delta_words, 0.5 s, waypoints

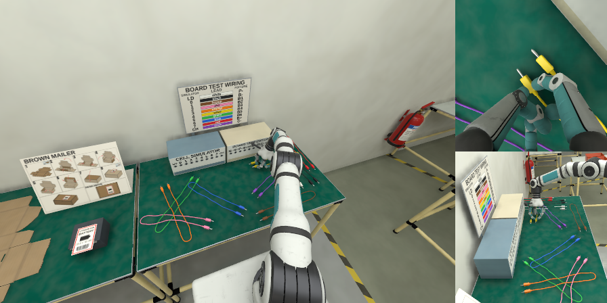R 196 861 791, -35 93 -7, 92 36 17, 39, tips 0 28 99, 12 -1 144, 16 22 109, -16 22 108, -11 -2 143. Base. Camera 1732, 0 68 73, 100 0 0

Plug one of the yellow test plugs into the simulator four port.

R up 67 near 1 open 1t500500500i488500493m500500500r501500500l512501493 B500500500
